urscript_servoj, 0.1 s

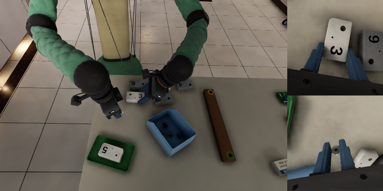R joints 60 7 -43 62 -126 101 109, 967 18 45, -6 21 -98, -95 -31 -1, 16. L joints 50 28 -44 79 -98 89 -65, 885 120 17, -11 -56 -82, -98 18 0, 41. Torso joints 693. Camera 1284 54 569, -59 11 -80, 13 99 4
servoj([1.0447, 0.1242, -0.7575, 1.0823, -2.2038, 1.7665, 1.9111]) # right
rq_move(217) # right
servoj([0.8805, 0.4851, -0.7647, 1.3865, -1.7038, 1.5589, -1.1291]) # left
rq_move(160) # left
set_torso([0.693])

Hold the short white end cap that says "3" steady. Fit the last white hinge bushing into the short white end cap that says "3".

servoj([1.0420, 0.1452, -0.7625, 1.1489, -2.1728, 1.7295, 1.7680]) # right
rq_move(255) # right
rq_move(252) # left
